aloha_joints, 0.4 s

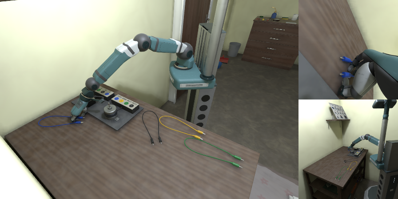R joints -28 64 61 15 -32, 731 354 -1, 26 -22 -94, 60 80 -2, 12, tips 17 26 107, 18 62 108, 6 44 75. Torso joints 622. Base. Camera 327 1087 667, -2 -80 -60, -100 3 -2
[-0.491, 1.115, 1.058, 0.262, -0.551, 0.12, 0.017, 0.026, 0.107, 0.018, 0.062, 0.108, 0.006, 0.044, 0.075, 0.622, 0.000, 0.000, 0.000]

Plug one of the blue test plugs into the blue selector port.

[-0.491, 1.116, 1.057, 0.262, -0.551, 0.11, 0.017, 0.024, 0.107, 0.019, 0.055, 0.108, 0.006, 0.043, 0.074, 0.622, 0.000, 0.000, 0.000]
